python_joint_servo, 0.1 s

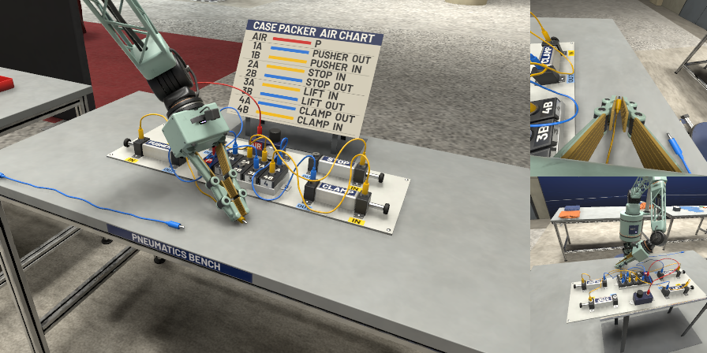R joints 8 62 81 -51 62 -40, 840 -352 28, -27 -65 -71, -92 38 0, 12. Torso joints 167. Camera 128 -725 567, 80 34 -49, 41 -91 3
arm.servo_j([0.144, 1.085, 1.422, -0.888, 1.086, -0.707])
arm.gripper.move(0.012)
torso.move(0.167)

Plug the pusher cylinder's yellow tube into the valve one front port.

arm.servo_j([0.143, 1.064, 1.419, -0.871, 1.095, -0.730])
arm.gripper.move(0.000)
